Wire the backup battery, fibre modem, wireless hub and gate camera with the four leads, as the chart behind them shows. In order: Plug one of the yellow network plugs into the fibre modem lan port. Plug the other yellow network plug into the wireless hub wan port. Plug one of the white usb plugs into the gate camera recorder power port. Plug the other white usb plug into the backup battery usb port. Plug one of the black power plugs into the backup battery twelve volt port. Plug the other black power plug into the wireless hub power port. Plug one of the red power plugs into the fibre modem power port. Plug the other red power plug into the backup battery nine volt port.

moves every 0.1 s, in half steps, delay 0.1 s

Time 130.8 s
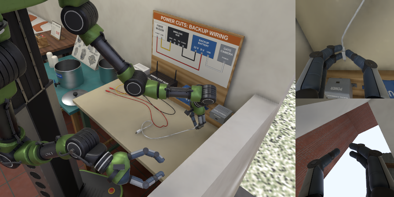C537 R513632344599508509497447585022t500480646i512519647m488519647e382655377 L576696456513597479454525585004t500509644i512486646m488490647e491638468

L542454495430516464500
L536464495432518459500
L530474495435516454500
L526484496438512450500
L522494497441504445500
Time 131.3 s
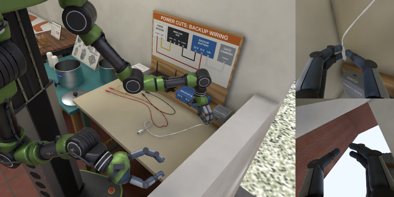C537 R513632344599508509497447585022t500480646i512519647m488519647e382655377 L585688453530570435476572565004t500509644i512486646m488490647e485643478

L520502498442496443500
L518510503445484444500
L516518510447472445500
L513528521451458453500
L507536529455450458500
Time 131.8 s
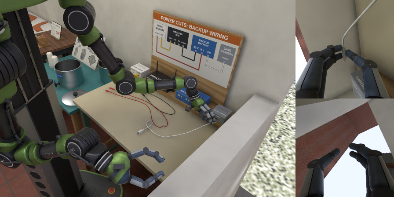C537 R513632344599508508497447585022t500480646i512519647m488519647e382655377 L590688453554524419506595532004t500509644i512486646m488490647e472650482

L503536535463452470500
L498534532472460479500
L502534527484474488500
L507536521
L512534519497494499500
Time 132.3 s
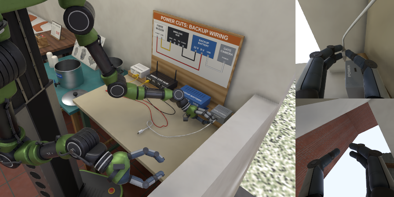C537 R513632344599508508497447585022t500480646i512519647m488519647e382655377 L592695460576496435517598514004t500509644i512486646m488490647e466652481

L512528517
L511518515
L510510512
L507504508
L504500505
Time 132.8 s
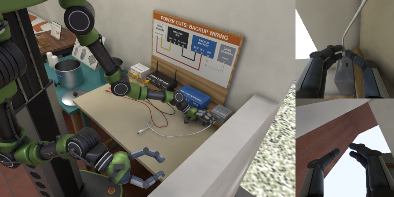C537 R513632344599508508497447585022t500480646i512519647m488519647e382655377 L595699463577496436517598514004t500509644i512486646m488490647e471650483

hold
L500500500
hold
hold
hold
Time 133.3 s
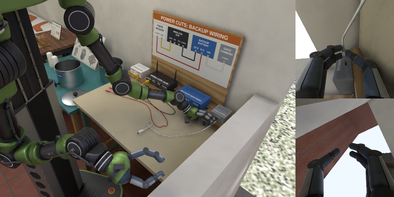C537 R513632344599508508497447585022t500480646i512519647m488519647e382655377 L596699463577496436517598514004t500509644i512486646m488490647e471650483

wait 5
L501498504497500497500
L504498507494500494500
L507498510491498492500
L507498510491498492500
L506498511
